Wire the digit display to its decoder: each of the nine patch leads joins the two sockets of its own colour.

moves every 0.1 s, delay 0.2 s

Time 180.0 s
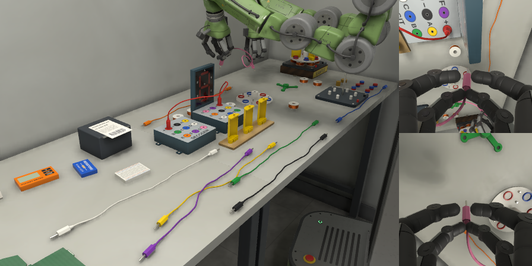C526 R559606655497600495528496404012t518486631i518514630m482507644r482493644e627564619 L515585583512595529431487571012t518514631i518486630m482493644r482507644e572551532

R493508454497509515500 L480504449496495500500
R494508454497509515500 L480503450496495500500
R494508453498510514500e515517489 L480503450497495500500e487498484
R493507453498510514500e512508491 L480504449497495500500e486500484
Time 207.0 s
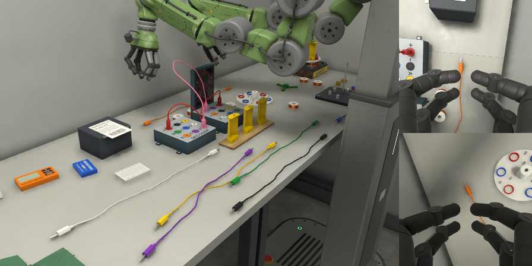C526 R519600640535586537545519413012t518486631i518514630m482516647r482484646e572550599 L450594559484597483420497560012t518514631i518486630m482484646r482516647e526555534

R521513518504487486500 L503507498492502505500
R519514516504488486500 L503506498492502505500
R515518512503488485500 L503504499492502505500
R510520508503488486500 L502502500492502505500
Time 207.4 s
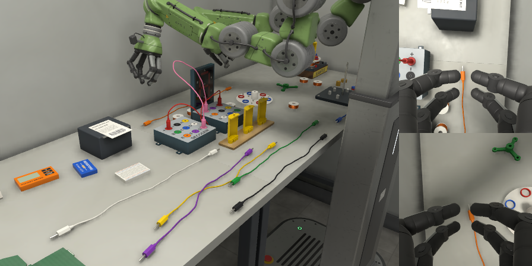C526 R528605648545575548564511424012t518486631i518514630m482516647r482484646e575553599 L451597558476593473422498563012t518514631i518486630m482484646r482516647e529558535

R505513504502492492500 L502501500
hold
L502499500500500501500
L502499500
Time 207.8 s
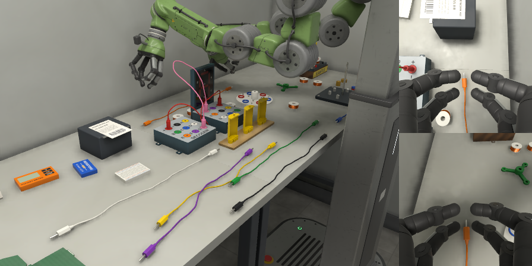C526 R533612653550564558576500435012t518486631i518514630m482516647r482484646e575557598 L451598557470588464424500565012t518514631i518486630m482484646r482516647e532560536

hold
R501501500
R500507498
R499514496
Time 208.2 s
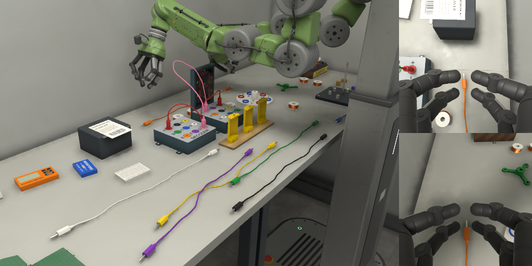C526 R533612653550564558576500435012t518486631i518514630m482516647r482484646e576557598 L451598557469588465424500565012t518514631i518486630m482484646r482516647e532560536

R497521494
R495527492
R496527492
R497523494
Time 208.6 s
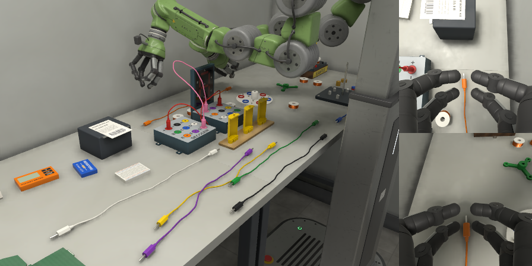C526 R531618651550564558576500435012t518486631i518514630m482516647r482484646e574560598 L451598557469588464424500565012t518514631i518486630m482484646r482516647e532560536

R498519496
R499514498
R501508499
Re501512500
